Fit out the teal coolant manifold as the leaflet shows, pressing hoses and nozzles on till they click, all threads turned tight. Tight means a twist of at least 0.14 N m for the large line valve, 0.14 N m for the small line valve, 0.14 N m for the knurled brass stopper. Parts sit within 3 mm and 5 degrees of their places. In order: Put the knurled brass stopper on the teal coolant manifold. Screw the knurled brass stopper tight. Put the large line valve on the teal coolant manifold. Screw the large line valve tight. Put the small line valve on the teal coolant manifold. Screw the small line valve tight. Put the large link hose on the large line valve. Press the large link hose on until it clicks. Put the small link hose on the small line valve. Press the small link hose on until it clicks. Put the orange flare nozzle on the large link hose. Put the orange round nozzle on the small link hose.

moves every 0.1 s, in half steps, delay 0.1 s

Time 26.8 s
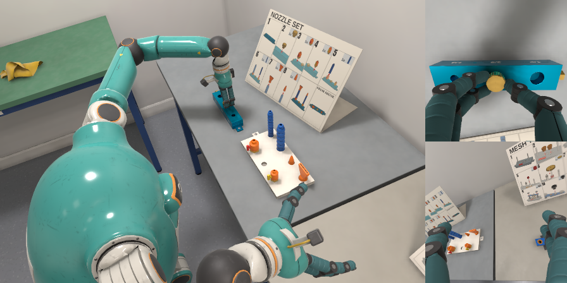C545 R531639328569550553534542416126t500425646i512574647m488574647e487666247 L485709504500600500471500596017t500518646i512483647m488486647e411648509

L501500497500586500500t500483493i500513495m500511495
L501500497500606500500e500496500
L501500497502610499500t500481492i500515495m500512495
L501500497502610499500t500479490i500517494m500514494
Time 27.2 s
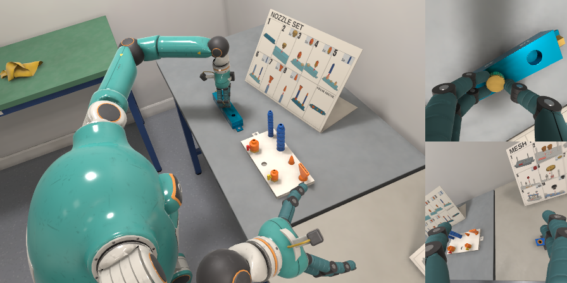C545 R531639328569550553534542416126t500425646i512574647m488574647e487666248 L486709503500600500541500591017t500518645i512483646m488486646e411648509

L499500498500610500500t500477489i500518493m500515493
L499500498500610500500
L499500498502610499500
L499500498502612499500i500519493
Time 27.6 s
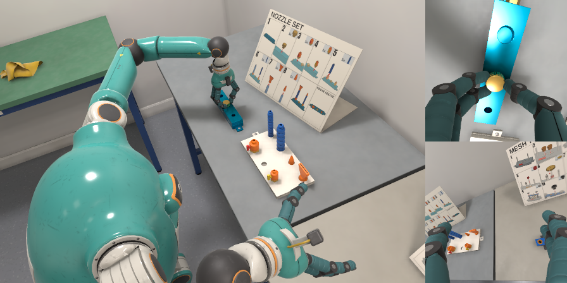C545 R531639328569550553534542416126t500425646i512574647m488574647e487666248 L485709503500600500594500533016t500518645i512483646m488486646e411649509

L500498500500612500500
L500498500500610500500
L500500500502610499500t500480491i500517494m500513495e497494499
L500500500502612499500t500479490i500518493m500515494
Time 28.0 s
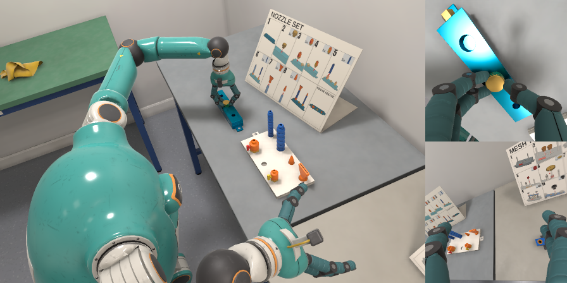C545 R531639328569550553534542416126t500425646i512574647m488574647e487666248 L485709503500600500593500463016t500518645i512483646m488486646e411649509

L500498500502612499500t500478489i500519492
L501500502500610500500
L501500502500610500500
L501498502500612500500
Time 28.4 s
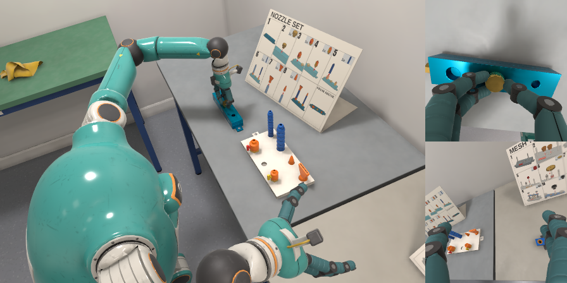C545 R531639328569550553534542416126t500425646i512574647m488574647e487666247 L485709503500600500536500407016t500518645i512483646m488486646e411649509

L501498502500612500500
L503498501499610498500
L503498501499610498500
L503498501500612500500e500496500
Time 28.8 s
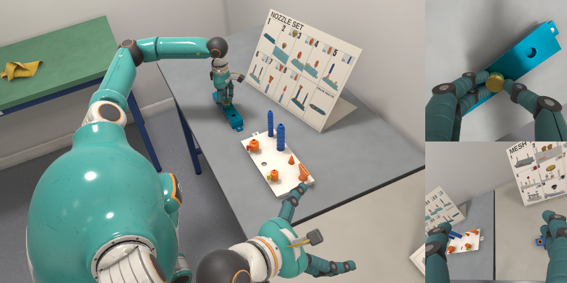C545 R531639328569550553534542416126t500425646i512574647m488574647e487666247 L484709503500600500447500415016t500518645i512483646m488486646e410650509

L503498501502612499500
L504498500500610500500
L504498500500604500500
L503498498500566500500
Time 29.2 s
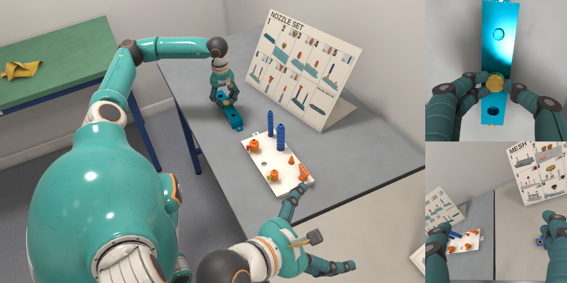C545 R531639328569550553534542416126t500425646i512574647m488574647e487666248 L485709504500600500402500479016t500518645i512483646m488486646e411649509

L502498496500524500500
hold
hold
L502498496499500498500t500488496i500510497m500508497
L502496496t500499500i500501500m500501500
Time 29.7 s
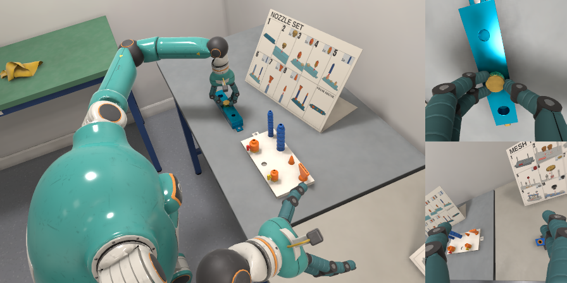C545 R531639328569550553534542416126t500425646i512574647m488574647e487666248 L485709504500600500400500490016t500518645i512483646m488486646e411650509

L501494497t500501500i500498500m500498500
L501494497500492500500t500502500i500497500m500497500
L501496497500454500500t500503499i500496499m500496499
L501498497498412501500t500505500i500495500m500493500
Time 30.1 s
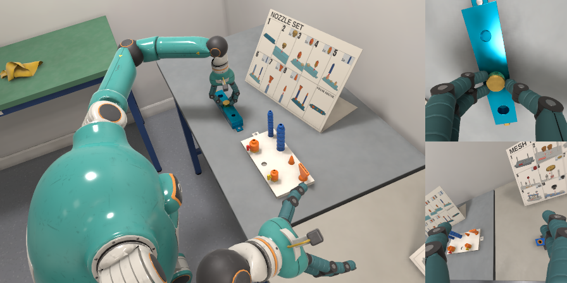C545 R531639328569550553534542416126t500425646i512574647m488574647e487666247 L485709504500600500403501477023t500521646i512480647m488483646e410649509

L499500498498394501500t500505500m500492500
L499502498500390500500t500503500m500495500
L499502498500390500500t500501500e502490499
L502500499500390500500
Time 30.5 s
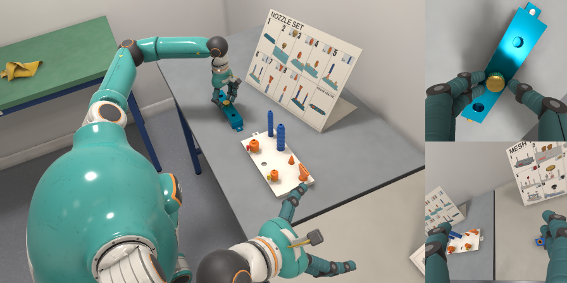C545 R531639328569550553534542416126t500425646i512574647m488574647e487666247 L485709503500600500441500420032t500525645i512476647m488476646e411649509

L502498499499388498500
L499502498497390499500
L500500500498390501500
L501500502500388500500
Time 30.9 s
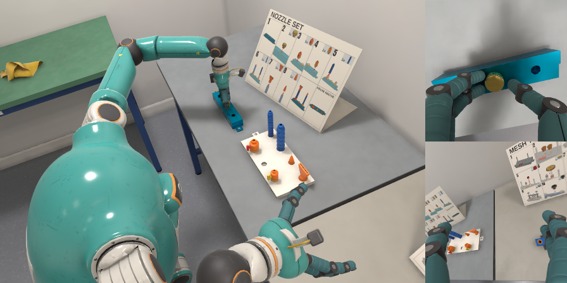C545 R531639328569550553534542416126t500425646i512574647m488574647e487666247 L485709503500600500528500404032t500525645i512476647m488476646e411648509

L502500499500390500500
L502500499500390500500
L502502499500390500500
L503502501500388500500
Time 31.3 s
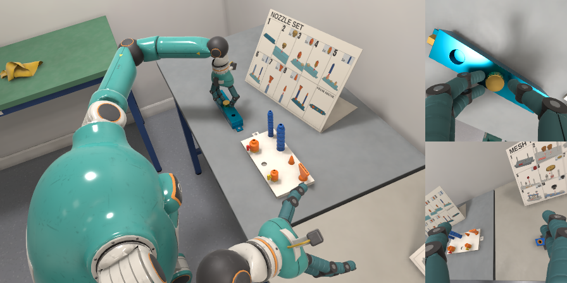C545 R531639328569550553534542416126t500425646i512574647m488574647e487666247 L485709503500600500589500455032t500525645i512476647m488476646e411649509

L501500502498390501500
L501500502497390499500e500492500
L500500500499390498500
L500500500500390500500
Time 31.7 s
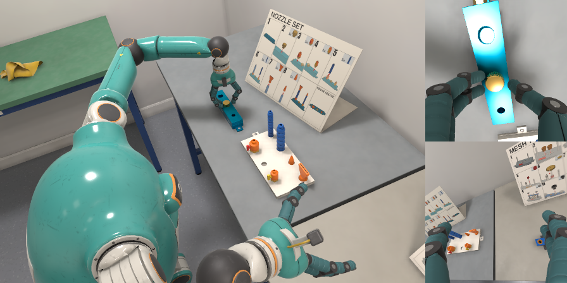C545 R531639328569550553534542416126t500425646i512574647m488574647e487666248 L485709503500600500594500535032t500525645i512476647m488476646e411648509

L501498502500390500500
L501500502500390500500
L499502503498390501500
L499502503498388501500
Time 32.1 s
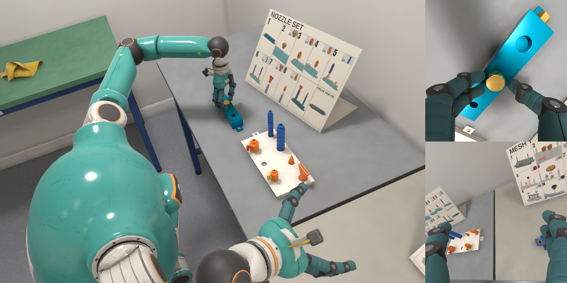C545 R531639328569550553534542416126t500425646i512574647m488574647e487666248 L486709503500600500538500592032t500525645i512476647m488476646e411648509

L498500501500390500500
L500500500500398500500
L500500500500434500500
hold
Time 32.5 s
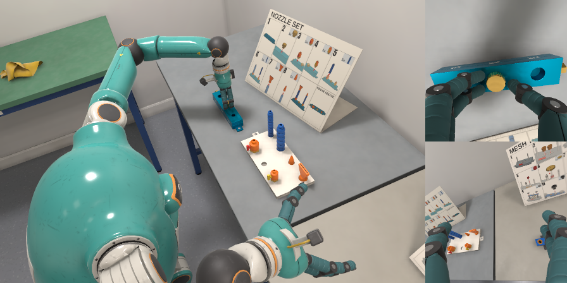C545 R531639328569550553534542416126t500425646i512574647m488574647e487666248 L485709504500600500471500596032t500525645i512476647m488476646e411648509

hold
hold
Lt500495500i500505500m500504500
hold
Lt500495500i500505500
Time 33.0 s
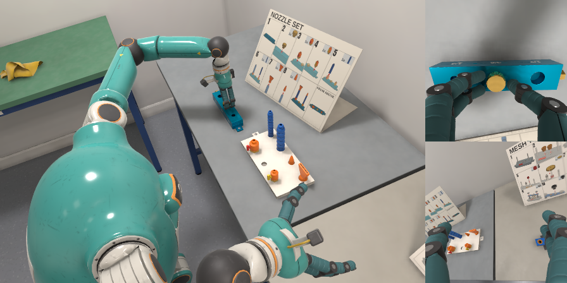C545 R531639328569550553534542416126t500425646i512574647m488574647e487666248 L485709504500600500470500595026t500522645i512479647m488479646e411648509

Lt500495500i500505500m500504501
Lt500501500i500505500m500504501
Lt500501500i500505500m500504500
Li500500499m500506500
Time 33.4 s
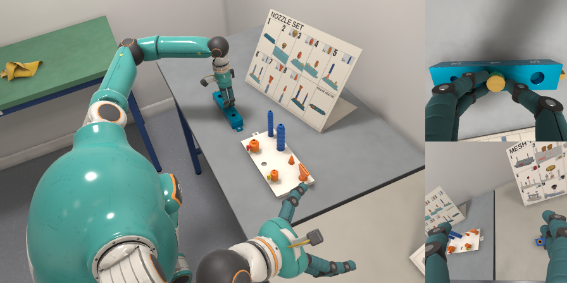C545 R531639328569550553534542416126t500425646i512574647m488574647e487666248 L485709504500600500470500595022t500522646i512482647m488483647e411648509

Lm500506500
hold
Lt500494498i500506499m500504498
Lt500483494i500514496m500511495
Lt500474488i500520492m500519490
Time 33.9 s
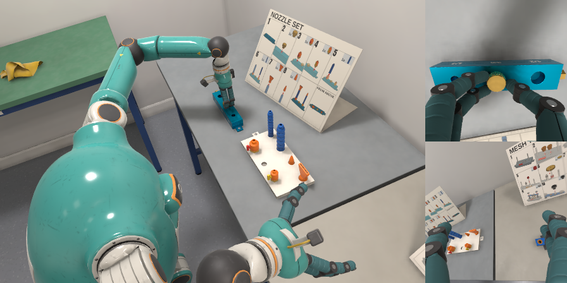C545 R531639328569550553534542416126t500425646i512574647m488574647e487666248 L486709503500600500470500595020t500522646i512482646m488486647e411648509

L500500500500522500500t500478490i500517493m500517492
L500500500500564500500i500518493
L500500500500594500500t500479491m500516493e497494499
L500500500500604500500
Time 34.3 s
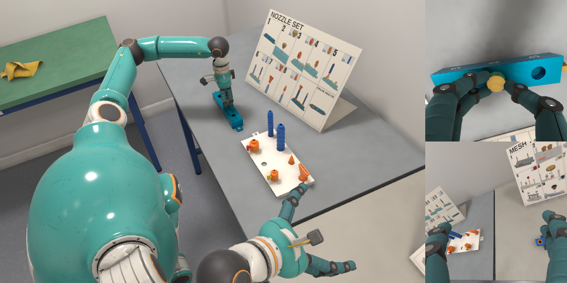C545 R531639328569550553534542416126t500425646i512574647m488574647e487666248 L486709504500600500491500600016t500519645i512484646m488487646e411648509

L500500500502606499500
L500500500502606499500
L500500500502606499500t500477489i500521492m500518492
L500500500500604500500t500474487i500523490m500521490
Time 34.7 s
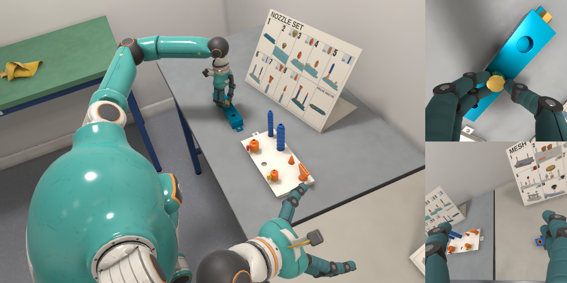C545 R531639328569550553534542416126t500425646i512574647m488574647e487666247 L485709503500600500564500577016t500519645i512484646m488487646e411648509

L500498500500604500500t500471485i500525489m500523489
L500498500502606499500
L500500500502606499500
L501500502502606499500i500525488
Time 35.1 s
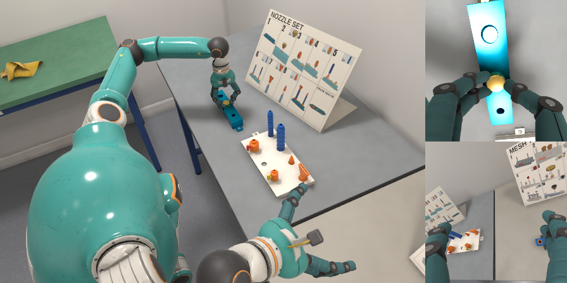C545 R531639328569550553534542416126t500425646i512574647m488574647e487666247 L485709503500600500600500500016t500518645i512484646m488487646e411649509

L501498502500606500500e500496500
L501498502500606500500
L501498502499604498500
L501498502501606497500
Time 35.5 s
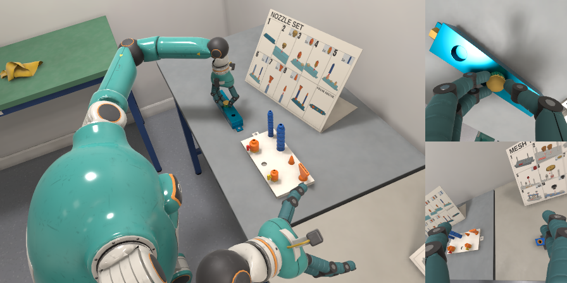C545 R531639328569550553534542416126t500425646i512574647m488574647e487666248 L485710503499600500571501430016t500518645i512484646m488487646e411649509

L503498501502606499500
L503498501500606500500
L503498501500606500500
L503498501499606498500
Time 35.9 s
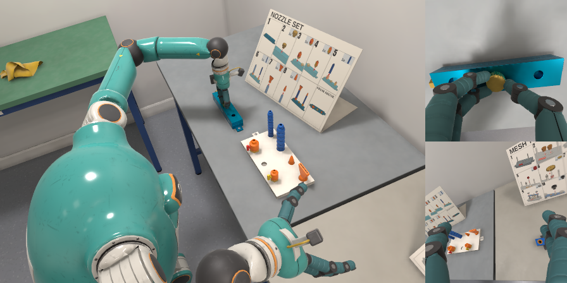C545 R531639328569550553534542416126t500425646i512574647m488574647e487666248 L484710503499600500511501401016t500519645i512484646m488488646e411649509

L503498501499606498500e502492499
L502498499500606500500
L503498498500594500500
L503498498500576500500t500474487i500523489m500519491
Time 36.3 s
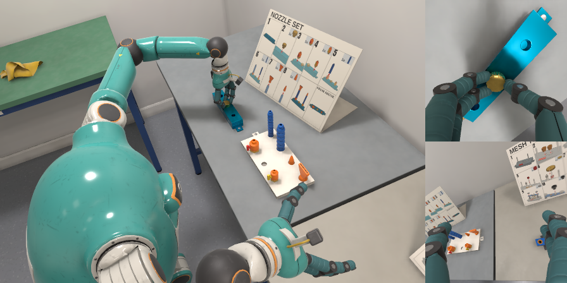C545 R531639328569550553534542416126t500425646i512574647m488574647e487666247 L485710504500600500431500428015t500518645i512484646m488488646e411649509

L502498499500562500500t500472485i500526488m500521490
L502498499500558500500
L502500499500558500500
L501500497500558500500
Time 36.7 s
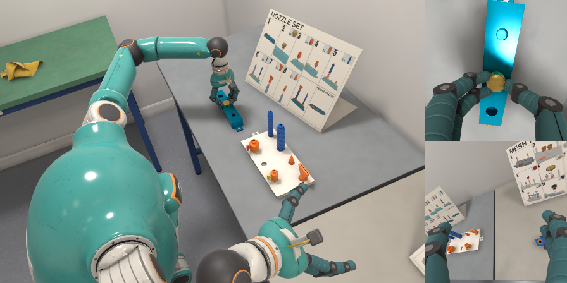C545 R531639328569550553534542416126t500425646i512574647m488574647e487666247 L485710504500600500406500466015t500519645i512484646m488488646e411649509

L501498497500544500500
L501498494500522500500i500527487m500518492
L501498494500508500500
hold
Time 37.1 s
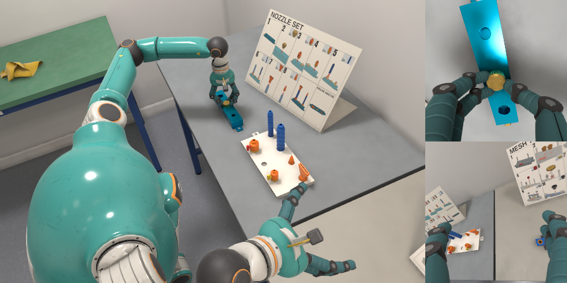C545 R531639329569550553534542416126t500425646i512574647m488574647e487666247 L485710504500600501400500490014t500518644i512483646m488491646e410649509

hold
Lt500485494i500515494m500508496
L501496494t500499500i500501500m500500499
Lt500502500i500499500m500498500
Lt500503500i500498500m500498500
Lt500503500i500497500m500497500
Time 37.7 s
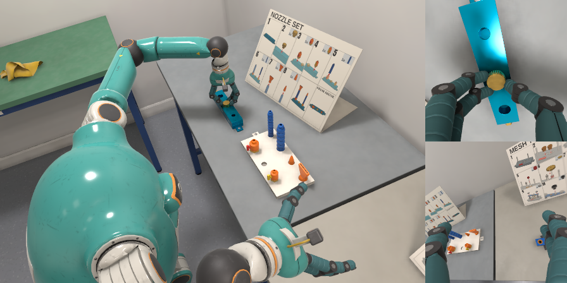C545 R531639329569550553534542416126t500425646i512574647m488574647e487666247 L485709504500600501400500491019t500521645i512481647m488489646e411649509

Lt500508500i500493500m500488500
Lt500510500i500492500m500483500
L499498498t500503500i500498500m500487500
L501480497500494500500t500508500i500493500m500488500
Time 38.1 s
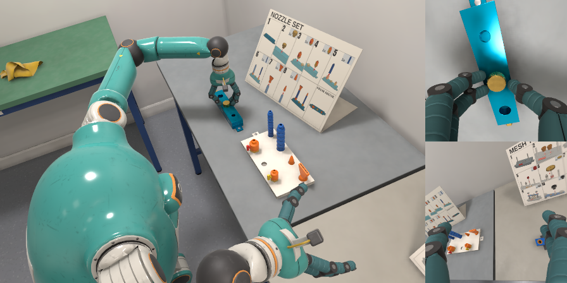C545 R531639328569550553534542416126t500425646i512574647m488574647e487666247 L485709504500600500400500491036t500529645i512475647m488476646e411649509

L500456493499484498500i500493500m500492500
L503452482501454494500t500505500m500495500
L502466470502420492500
L504478462500402488500
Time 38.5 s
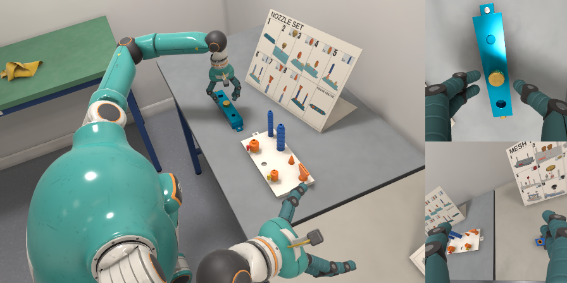C545 R531639328569550553534542416126t500425646i512574647m488574647e487666247 L485702502502600501403502475049t500534645i512469647m488468646e410647509

L506484461499398487500
L506488461496398486500
L505488459493398485500e499488498
L505486459492398484500
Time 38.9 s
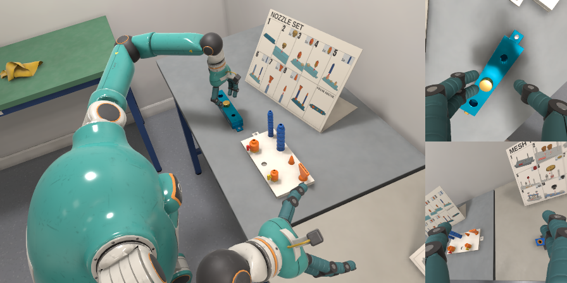C545 R531639328569550553534542416126t500425646i512574647m488574647e487666247 L487698492510599505454510412050t500534645i512468647m488467646e409644508

L506486461491398482500
L507488460488398481500
L507488460485398481500
L507488460482398483500
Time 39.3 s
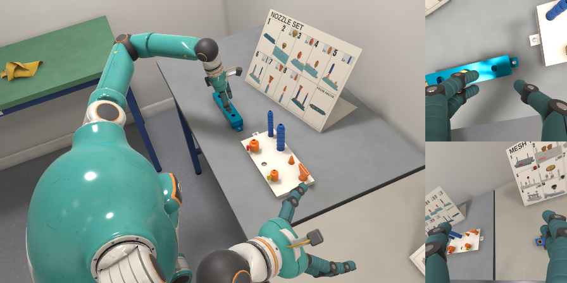C545 R531639328569550553534542416126t500425646i512574647m488574647e487666247 L488695485517598509518506402050t500534645i512468647m488467646e410644508

L509490461480400484500
L510492460479400485500e527502497
L513494461478400488500e534506497
L515498460476400489500e543512494
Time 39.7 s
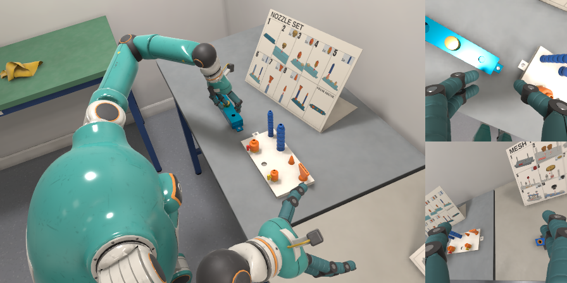C545 R531639328569550553534542416126t500425646i512574647m488574647e487666247 L490693476522597511580489441050t500534645i512467647m488467646e414644508

L517498460476400492500e543512494
L520502461475400495500e548512490
L521504463475400497500
L523506462476398499500
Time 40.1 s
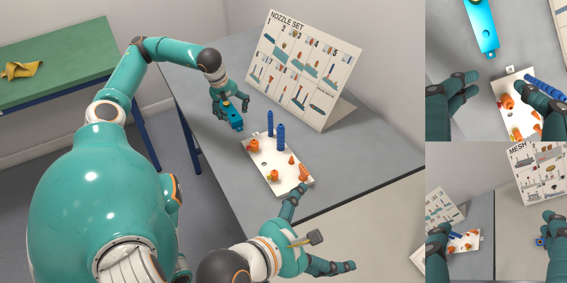C545 R531639328569550552534542416126t500425646i512574647m488574647e487666247 L494693467520598510595479522050t500534645i512467647m488467646e426648506

L523506462477398501500
L523506462479400501500
L523506462481398503500
L523506462482398505500
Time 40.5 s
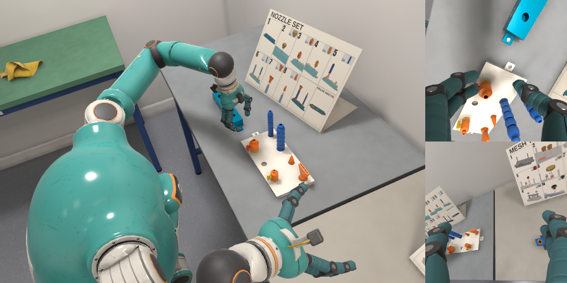C545 R531639328569550552534542416126t500425646i512574647m488574647e487666247 L499694458513599506553488584050t500534645i512467647m488467646e438651502

L523508462483400504500
L525522465487404506500
L529538467489410509500
L524548478492438510500
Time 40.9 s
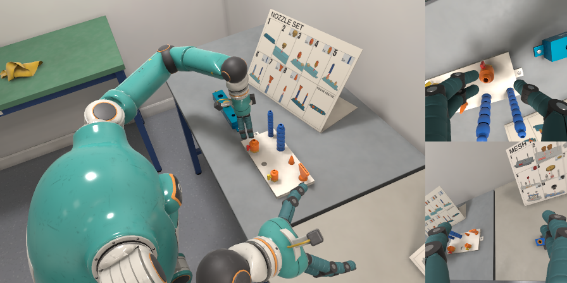C545 R531639328569550552534542416126t500425646i512574647m488574647e487666247 L504698450506600502484499599050t500534645i512467647m488467646e448655496

L517544489495470508500e517516486
L507528496498490504500
L502510499
L500504500
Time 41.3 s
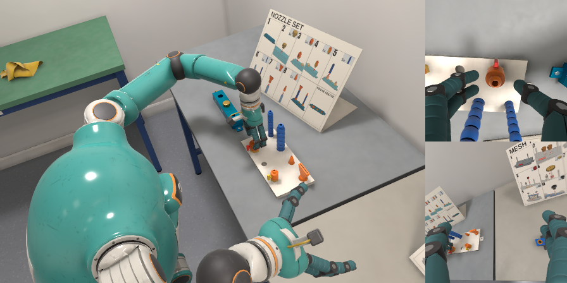C545 R531639328569550553534542416126t500425646i512574647m488574647e487666247 L507705448500600500463500593050t500534645i512467647m488467646e450658494

L500500500500500500500
Lt500498500i500503499m500502500
L500508500t500496500i500506499m500504500
L501518502i500505500
L501522502t500496500i500504500m500504500
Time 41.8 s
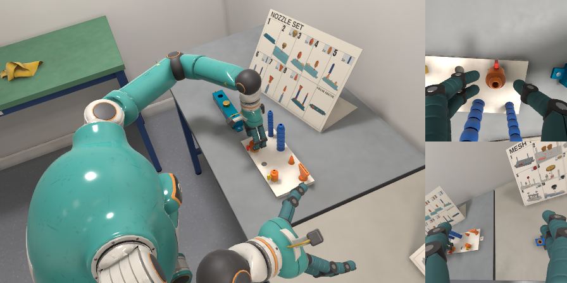C545 R531639328569550553534542416126t500425646i512574647m488574647e487666247 L507707448500600500463500593045t500532645i512471646m488469646e450659494

L501518502t500496500i500504500m500504500
L500512500t500496500i500505500m500504500
Lt500496500m500504500
Lt500496500i500504500m500504500
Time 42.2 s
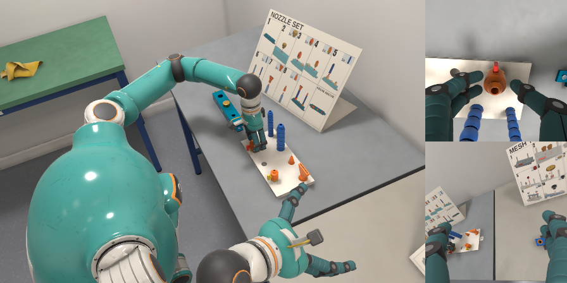C545 R531639328569550553534542416126t500425646i512574647m488574647e487666247 L507710448500600500463500593037t500528645i512475646m488473646e450660494

Lt500496500i500504500m500504500
Lt500496500i500504500m500504500
Lt500496500i500504500m500504500
Lt500496500i500501500m500504500
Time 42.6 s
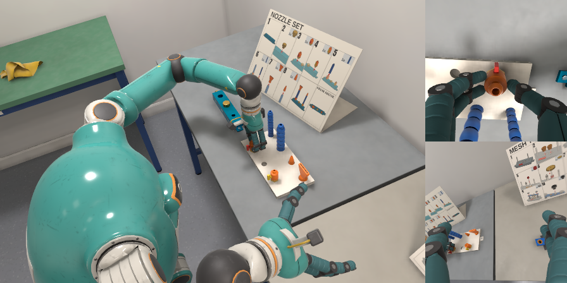C545 R531639328569550553534542416126t500425646i512574647m488574647e487666247 L507710448500600500463500593028t500524645i512479646m488478646e450660494

Lt500501500i500499500m500504500
Lm500501500
Lt500493498i500507498m500504499
Lt500484494i500513496m500509496
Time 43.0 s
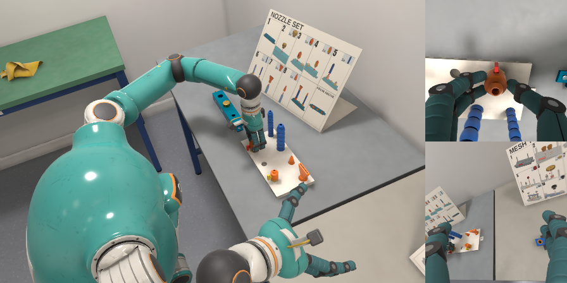C545 R531639328569550553534542416126t500425646i512574647m488574647e487666247 L507710448500600500463500593027t500524645i512479647m488480647e450660494

Lt500485495m500510497
L500498500t500484494i500513496m500512496
L500480500
L498454501
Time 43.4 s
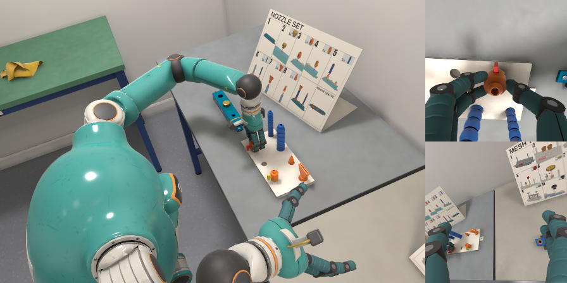C545 R531639328569550553534542416126t500425646i512574647m488574647e487666247 L507710448500600500463500593023t500521645i512481646m488481646e450659494

L494432513
L489424528e484452512
L478442559e456444528
L465468591e429460538
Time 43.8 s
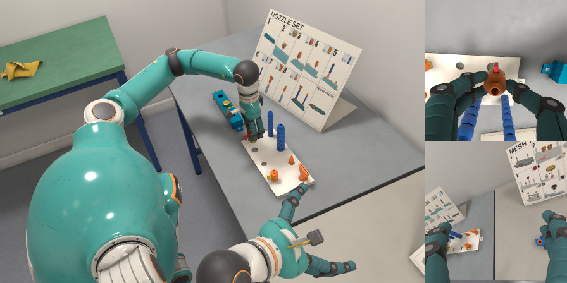C545 R531639328569550553534542416126t500425646i512574647m488574647e487666247 L506696452501600500463500593023t500521645i512481646m488481646e445650498

L458488610e414478540
L456496613
L456500613
L458496612
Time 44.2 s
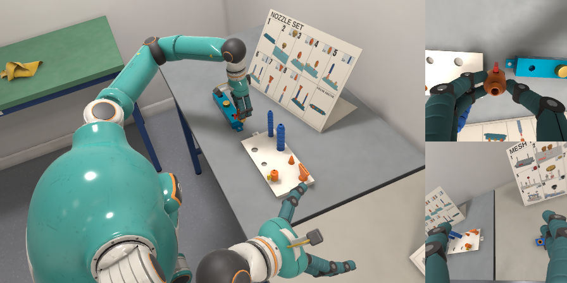C545 R531639328569550553534542416126t500425646i512574647m488574647e487666247 L497693476500600500463500593022t500521645i512481646m488481646e427646505

L458500612
L458506610
L461512606
L464516599
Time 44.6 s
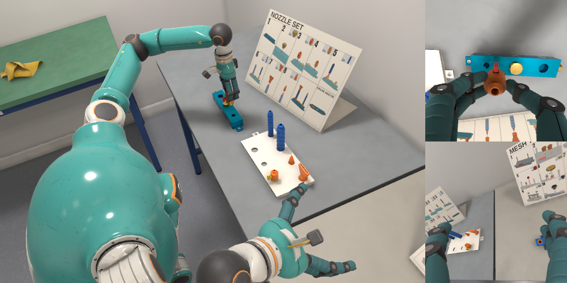C545 R531639328569550553534542416126t500425646i512574647m488574647e487666247 L489693497500600500463500593023t500521645i512481646m488481646e415644508

L470514579
L480510553
L488506526t500483494i500514495m500512496
L496502509
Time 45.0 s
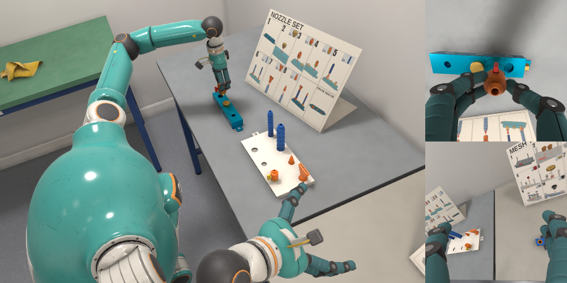C545 R531639328569550553534542416126t500425646i512574647m488574647e487666247 L482696515500600500463500593022t500521645i512481646m488481646e407643508

hold
Lt500484494i500515495
L500502500
L495510508
L490520518498502501500
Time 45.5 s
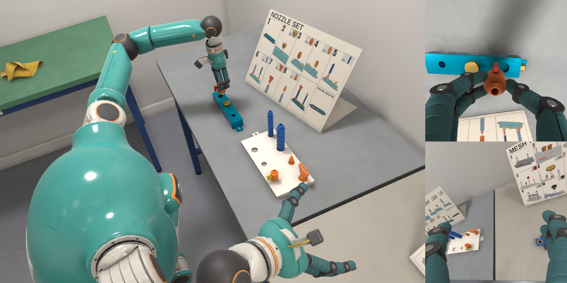C545 R531639328569550553534542416126t500425646i512574647m488574647e487666247 L482697515500600500463500593022t500520645i512481646m488481646e407643508

L489524519
L491524515498502501500
L495520508
L499516503
